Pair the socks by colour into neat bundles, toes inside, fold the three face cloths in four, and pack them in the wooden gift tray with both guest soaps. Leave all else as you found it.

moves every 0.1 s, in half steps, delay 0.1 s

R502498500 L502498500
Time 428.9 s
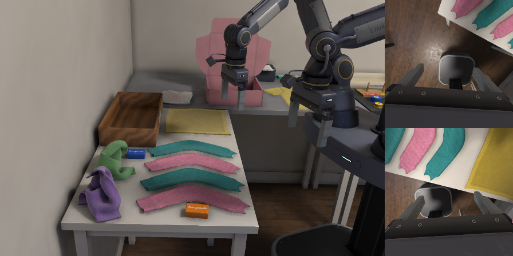C525 R536612540500600500465500594110e591513578 L573600455500600500465500594110e644509445

B504501496
B513505487
B527510474
B541515461
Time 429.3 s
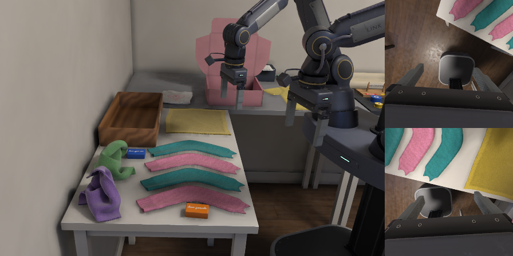C525 R534612541500600500468500595110e590513578 L570600455500600500468500595110e641509444

B550517451
B557519445
B560520442
B560520441
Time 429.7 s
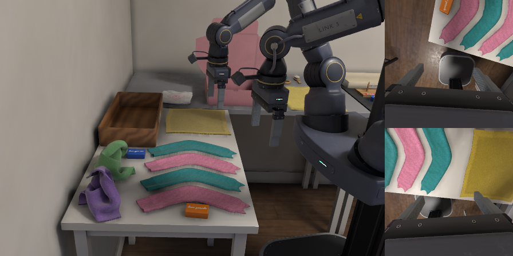C525 R520612545500600500482500598110e581513574 L542600455500600500481500598110e615509435

B554518446
B546516454
B535512466
B523508478
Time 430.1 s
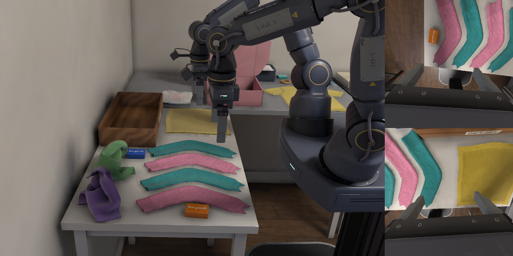C525 R506612551500600500496500600110e571513571 L515600459500600500496500600110e583509428

B509503491
hold
L504498501
R500500500
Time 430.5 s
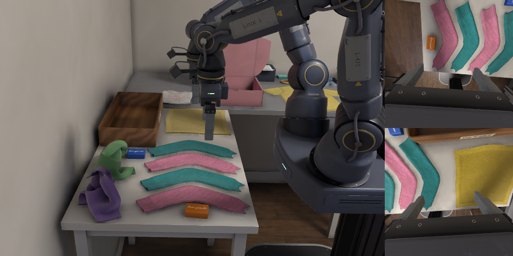C525 R504612553500600500499500600110e569512571 L511600460500600500499500600110e575509427

hold
hold
hold
L502498500
R505498497500496500500 L498498508500504500500
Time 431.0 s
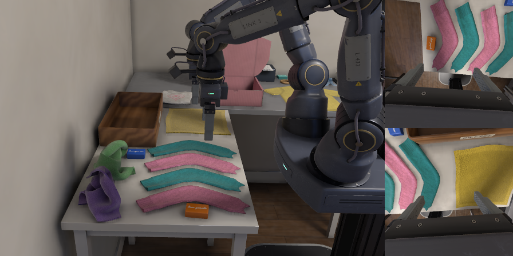C525 R504612553500600500499500600110e568513571 L511600460500600500499500600110e574509428

R510500492500492500492 L493500517500508500492
R516500483500484500500 L483502531500514500500
R523500476500478500484 L474502546500522500484
R528502471500472500500 L466504558500528500500
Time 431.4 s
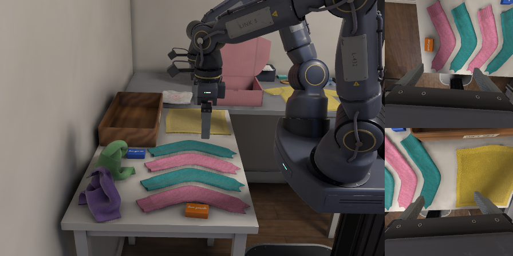C525 R505612551500600500493500600110e569512571 L509600464500600500504500600104e571509429

R531504467500468500481 L462508566500532500493
R533506466500466500500 L462512568500534502500
R533510466500466500492 L462516568502534502492
R534512464500464500500 L460520569502534500500
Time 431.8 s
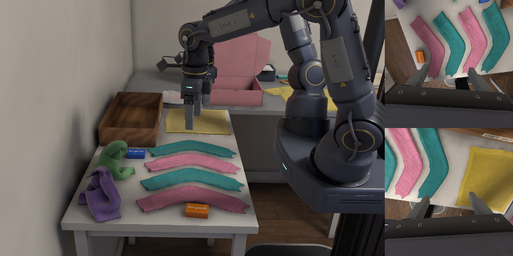C525 R511613545500600500471500596087e571511570 L501602477501600499526500597087e561513436

R531514466500466500493 L460524567500532500493
R531516466500466500500 L462528566500532502500
R531520467500466500493 L465530564502532502493
R529522469500468500500 L465534562502532500500
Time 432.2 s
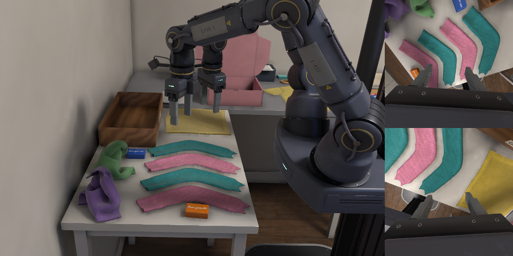C525 R517616538500600500451500587072e572511570 L493606489501600500546500589072e549520446

R529526467500468500494 L465540562500532500494
R527530469498470500500 L468544559500528502500
R524532470498472500495 L471546555502526502495
R524536472500472500500 L471552553502526500500
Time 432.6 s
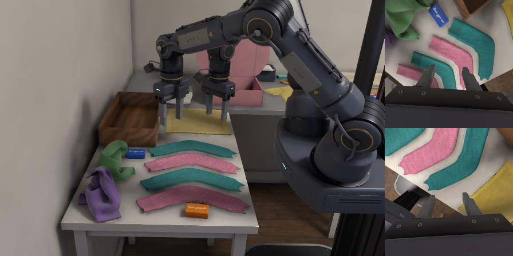C525 R523622531500600500430500572059e569512568 L485615504500600499566500575059e540530455

R520538473500474500495 L472556547500526500495
R517542475500476500500 L477560544500524502500
R516548479500476500500 L479564543502522502500
R514554482500480502500 L483568535502518500500
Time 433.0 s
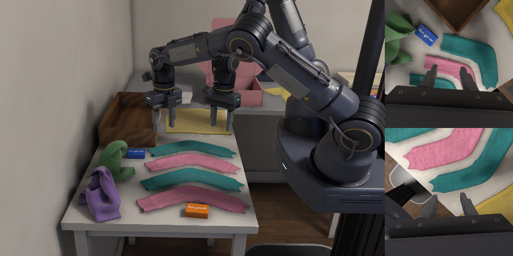C525 R527631526500600500418500557049e562514565 L479627514500600500579500561049e533542465

R509558485500484502496 L487572526500514500496
R507558487500488500500 L492570519500512502500
R506552491500492500500 L495560513500508502500
R503538495500494500500 L498542508502506500500
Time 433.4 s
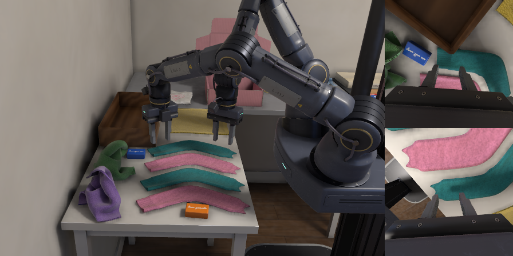C525 R529643523500600500411500546045e552519559 L475642521500600500586500552045e528554471

R502522498 L499524504
R502510498 L500510502
R502502498
hold
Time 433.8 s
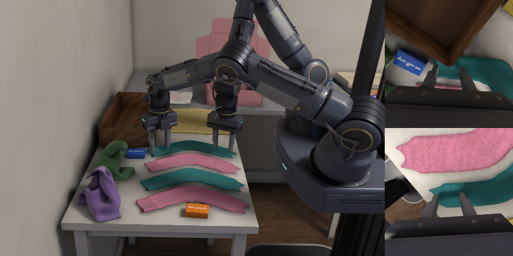C525 R529649522500600500410500544045e548521556 L475649522500600500587500549045e527558473

hold
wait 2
R502498498 L505496497
hold
hold
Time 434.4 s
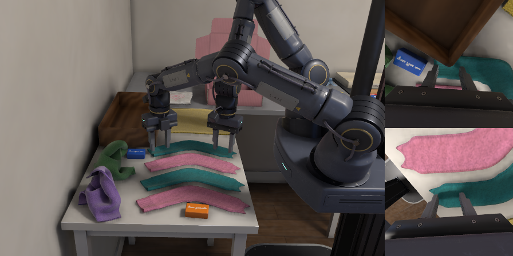C525 R529649522500600500410500544045e548521556 L475649522500600500587500549045e527558472

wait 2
L502500500
R502502498 L502504500
R502504498 L502506498
R502506498 L502506498
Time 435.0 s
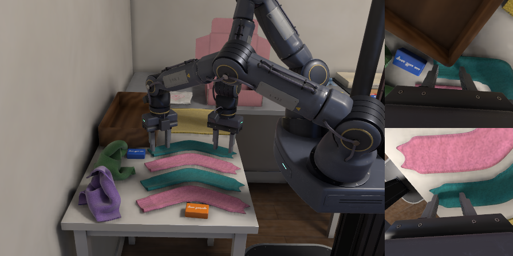C525 R529649522500600500410500544045e548521555 L475649522500600500587500549045e527558472

R502504500 L502506498
R502504500 L500506498
R500504498 L500506498
R500504498 L502504498
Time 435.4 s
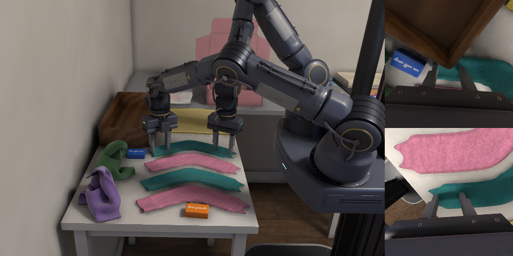C525 R530650522500600500410500544045e547522555 L475651522500600500587500550045e527559473

R500502498 L502504498
R502502498500500500495 L502504498500500500494
R502504498 L502506498
R502504500500500500494 L502508498
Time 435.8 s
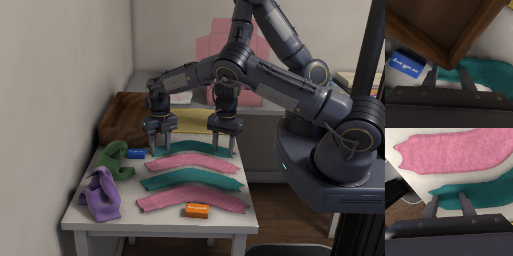C525 R529651522500600500410500544045e546523554 L475651522500600500587500550045e527560473

R502504500 L502506498
R502504500
R502504498
R502506500500500500495 L504504499500500500495
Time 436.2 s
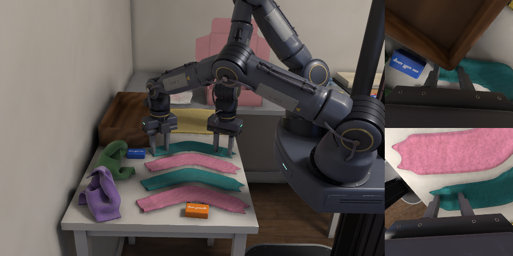C525 R529652522500600500410500544039e546523554 L475652522500600500587500550039e527560473

R500504500 L506504501
R498504502500500500495 L508506502498500500495
R495504503 L508506502
R497502504500500500495 L510506502500500498495
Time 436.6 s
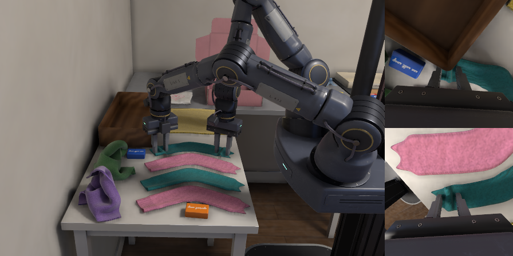C525 R529652522500600500410500544029e545523554 L475652522499600500587501550029e527559473

R497502504 L510504502
R497504504500500500495 L510504502500500500495
R495504503 L509504504
R497504504500500498495 L509506504500500500495
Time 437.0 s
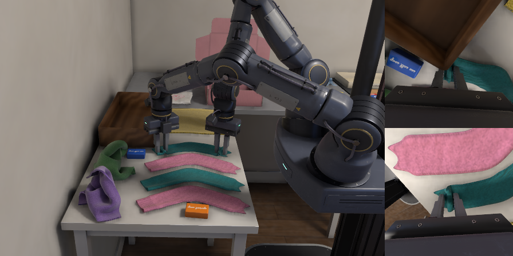C525 R528652523500600500410500544019e545523554 L476652523499600500587501550020e527559473

R497502504 L509506504
R497504504500500500496 L510504502500502498495
R495504503 L512504502
R495502503500500500497 L510506502500500498497
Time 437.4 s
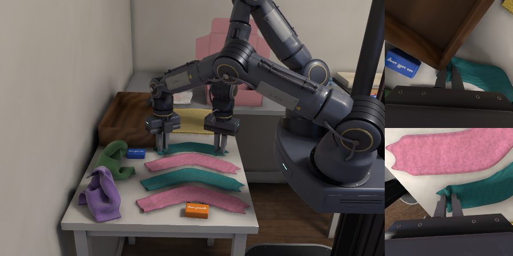C525 R527652523500600500410500544011e545524555 L477652523500600500587500549010e528558474

R495504503 L509506504
R497504504500500500495 L509506504
hold
hold
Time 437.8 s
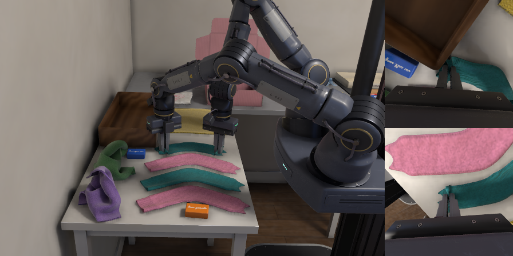C525 R526652524500600499410500543003e545524556 L478652524500600500587500550006e528558474

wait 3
R500502500
hold
R502504500
L506504499
hold
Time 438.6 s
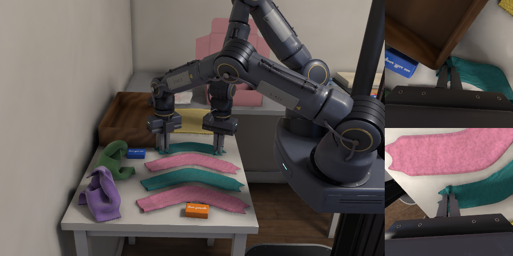C525 R525652524500600499410500544003e545524556 L478652524500600500587500550006e528558474

L504506501
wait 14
L504504499
hold
L504506501500500500495
hold
hold
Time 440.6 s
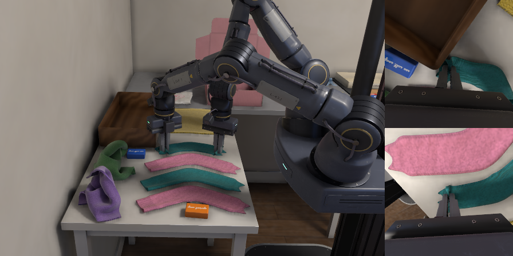C525 R525652524500600499410500544003e545524556 L478652524500600500587500550006e528558474

hold
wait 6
R502498500 L504500499
R502492500 L504492499
R502478498 L505478497
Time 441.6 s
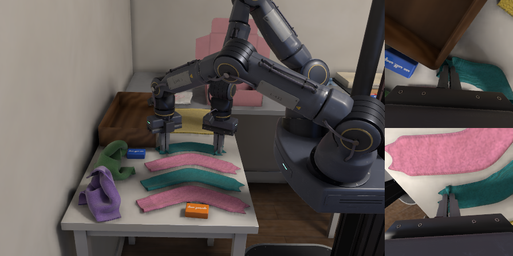C525 R525651524500600500410500544003e545524556 L479651524500600500587500550003e528558474

R503464496 L503464496
R502452492502500500500 L504452493
R500448488 L504448489
R500446482 L504446482
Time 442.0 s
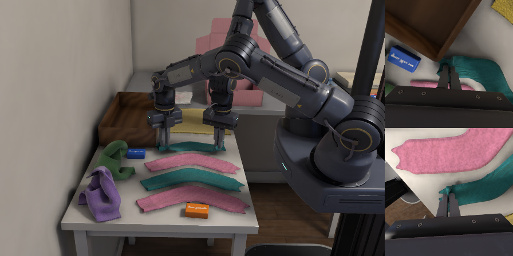C525 R525645523500600500410500544003e549521559 L479645523500600500587500549003e529554473

R500450478 L504448478
R500454471 L504452470
R499458465 L501458465
R500464457 L502464460
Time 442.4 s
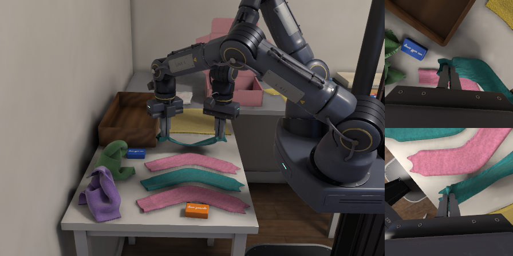C525 R525635519500600500410500544003e555517560 L479635519500600500587500549003e531546468

R501470453 L503470456
R502478451 L502476449
R500484447 L501482445
R501492445 L503490445
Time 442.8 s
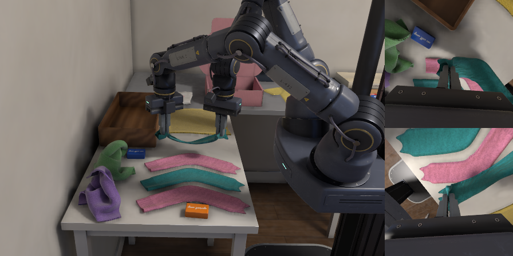C525 R525628510500600500410500544003e556516557 L479628510500600500587500550003e533540461

R501496445 L503498445
R502500447 L501500445
R502500447 L501498445
R502500449 L502498451
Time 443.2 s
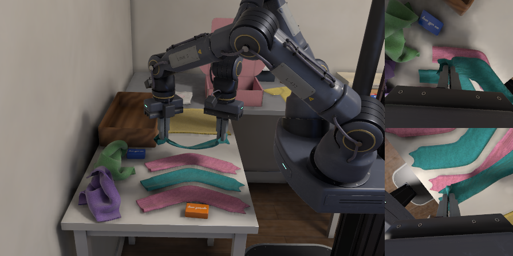C525 R525627499500600501410500544003e553517550 L479628499500600500587500549003e534536453

R500500457 L502498460
R502500470 L502500470
R502498482 L500498480
R502498492
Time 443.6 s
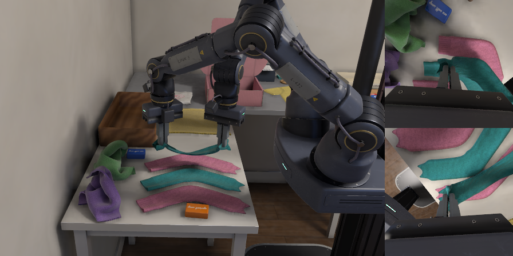C525 R525627490500600501410500544003e551518544 L479627490500600500587500550003e536534447

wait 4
L502500500
hold
hold
hold
R502504498 L502502498
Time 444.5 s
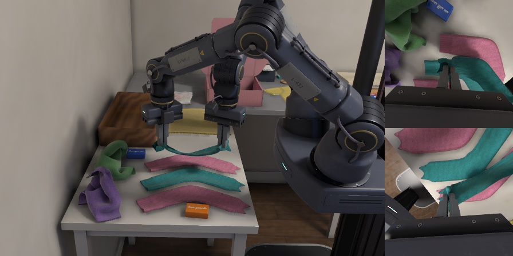C525 R525627489500600500410500544003e551519543 L479628489500600500587500549003e536534447

R501508496 L503506495
R502516490 L502516488
R503522486 L501522484
R501530484 L502530480
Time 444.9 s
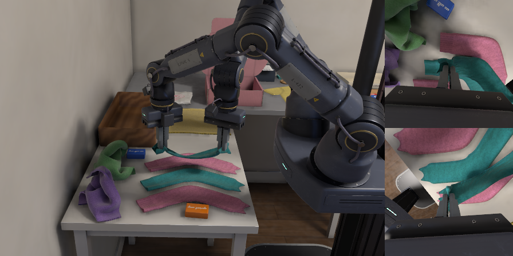C525 R525630487500600500410500544003e550520542 L479630487500600500587500550003e535534446

R500532482 L502532478
R502536480 L503534476
R502536480 L500534478
R502536480 L502534478
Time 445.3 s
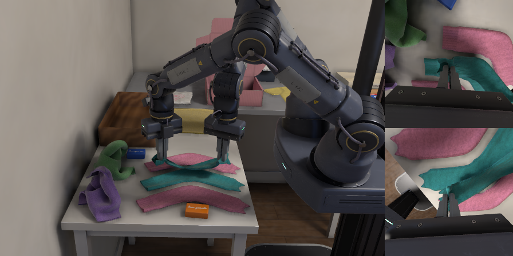C525 R525637483500600501410500544003e546523536 L479637483500600500587500550003e534537444

R500536480498500500500 L502536478
R502534480 L500534478
R502534480 L502534480
R502532480 L502532480
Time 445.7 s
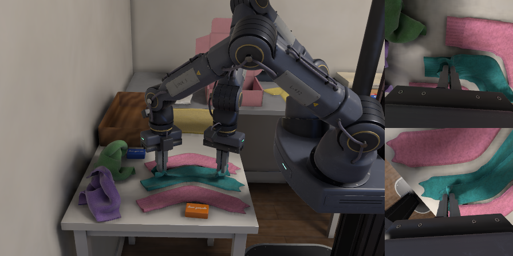C525 R525645479500600500410500544003e542528530 L479645478500600500587500549003e532539442

R501528484 L501528484
R502520490 L502520490
R501512494 L501512494
hold
